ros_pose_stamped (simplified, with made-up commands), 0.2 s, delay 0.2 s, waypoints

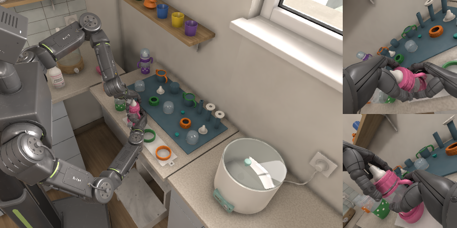R 458 189 72, -33 93 -14, 94 33 0, 52, tips 12 8 104, 17 72 106, 3 73 105, -11 72 102, -23 69 92. L 456 190 117, -1 -3 -100, -80 -60 3, 68, tips 12 1 105, 20 -80 106, 6 -79 106, -9 -33 56, -18 -32 50. Base. Camera 315 -732 1028, 24 65 -72, 95 -30 5
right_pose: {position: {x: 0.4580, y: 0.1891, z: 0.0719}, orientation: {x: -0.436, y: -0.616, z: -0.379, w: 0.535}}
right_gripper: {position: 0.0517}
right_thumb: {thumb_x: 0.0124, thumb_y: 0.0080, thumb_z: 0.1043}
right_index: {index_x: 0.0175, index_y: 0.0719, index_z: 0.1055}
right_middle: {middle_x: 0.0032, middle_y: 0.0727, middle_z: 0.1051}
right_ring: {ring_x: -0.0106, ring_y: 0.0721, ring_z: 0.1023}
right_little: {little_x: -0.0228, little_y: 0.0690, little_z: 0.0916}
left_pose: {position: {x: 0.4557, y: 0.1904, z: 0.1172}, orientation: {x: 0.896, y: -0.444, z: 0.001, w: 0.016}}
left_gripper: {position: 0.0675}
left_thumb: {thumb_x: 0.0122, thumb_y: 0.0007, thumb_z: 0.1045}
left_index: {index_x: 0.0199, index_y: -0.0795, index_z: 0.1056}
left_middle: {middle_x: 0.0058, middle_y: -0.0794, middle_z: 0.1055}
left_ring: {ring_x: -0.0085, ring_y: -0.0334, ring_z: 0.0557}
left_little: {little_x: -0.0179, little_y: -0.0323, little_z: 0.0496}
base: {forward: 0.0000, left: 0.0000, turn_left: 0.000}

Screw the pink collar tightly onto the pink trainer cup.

right_pose: {position: {x: 0.4581, y: 0.1887, z: 0.0718}, orientation: {x: -0.438, y: -0.615, z: -0.382, w: 0.533}}
right_gripper: {position: 0.0367}
right_thumb: {thumb_x: 0.0131, thumb_y: 0.0331, thumb_z: 0.0997}
right_index: {index_x: 0.0177, index_y: 0.0584, index_z: 0.1043}
right_middle: {middle_x: 0.0034, middle_y: 0.0650, middle_z: 0.1041}
right_ring: {ring_x: -0.0105, ring_y: 0.0681, ring_z: 0.1024}
right_little: {little_x: -0.0228, little_y: 0.0692, little_z: 0.0916}
left_pose: {position: {x: 0.4584, y: 0.1942, z: 0.1206}, orientation: {x: 0.973, y: -0.229, z: -0.002, w: 0.000}}
left_gripper: {position: 0.0672}
left_thumb: {thumb_x: 0.0121, thumb_y: 0.0003, thumb_z: 0.1045}
left_index: {index_x: 0.0206, index_y: -0.0799, index_z: 0.1055}
left_middle: {middle_x: 0.0057, middle_y: -0.0792, middle_z: 0.1055}
left_ring: {ring_x: -0.0086, ring_y: -0.0333, ring_z: 0.0558}
left_little: {little_x: -0.0177, little_y: -0.0323, little_z: 0.0494}
base: {forward: 0.0002, left: 0.0001, turn_left: 0.001}
